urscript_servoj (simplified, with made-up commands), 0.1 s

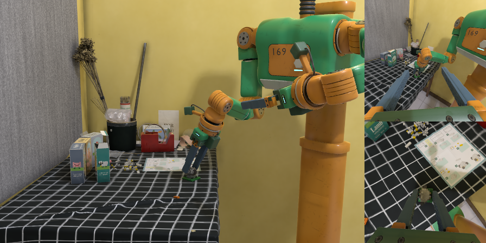R joints 4 -8 -16 101 -36 -109 -92, 316 -193 38, 6 -45 -89, -99 -13 0, 35. L joints 72 46 -83 55 -20 95 -89, 366 101 273, -29 -94 -20, -94 23 25, 80. Torso joints 797. Camera 1075 653 378, -64 -75 -18, -76 65 0
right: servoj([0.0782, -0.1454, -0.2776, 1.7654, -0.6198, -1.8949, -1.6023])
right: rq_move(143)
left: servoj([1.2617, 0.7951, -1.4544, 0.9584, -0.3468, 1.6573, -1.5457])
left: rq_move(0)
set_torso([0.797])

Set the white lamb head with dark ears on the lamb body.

right: servoj([0.0839, -0.1375, -0.2627, 1.7423, -0.6048, -1.8762, -1.6013])
right: rq_move(172)
left: servoj([1.2643, 0.7894, -1.4549, 0.9552, -0.3476, 1.6555, -1.5418])
